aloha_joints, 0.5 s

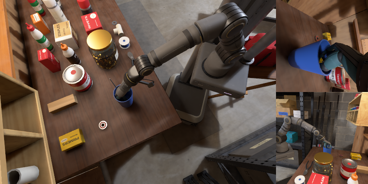R joints 51 26 3 87 1 25 -34, 431 -424 97, -13 -33 -94, 93 -37 1, 14, tips 14 22 105, 15 59 106, 5 38 53. Torso joints 503. Camera 620 -237 743, -32 -16 -93, -36 93 -4
[0.886, 0.458, 0.045, 1.524, 0.011, 0.429, -0.601, 0.17, 0.014, 0.022, 0.105, 0.015, 0.059, 0.106, 0.005, 0.038, 0.053, 0.503]

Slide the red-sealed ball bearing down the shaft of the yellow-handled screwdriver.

[0.873, 0.422, 0.039, 1.490, 0.006, 0.499, -0.588, 0.18, 0.014, 0.021, 0.105, 0.015, 0.060, 0.106, 0.005, 0.038, 0.054, 0.503]
